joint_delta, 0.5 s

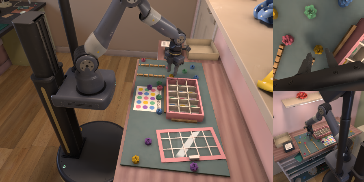R joints -21 43 84 0 53 -24, 504 171 55, 0 0 -100, 70 -71 0, 38. Torso joints 500. Base. Camera 391 -794 734, -8 75 -66, 99 10 0

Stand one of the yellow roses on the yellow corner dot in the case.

R500523505500472500500 B500500500
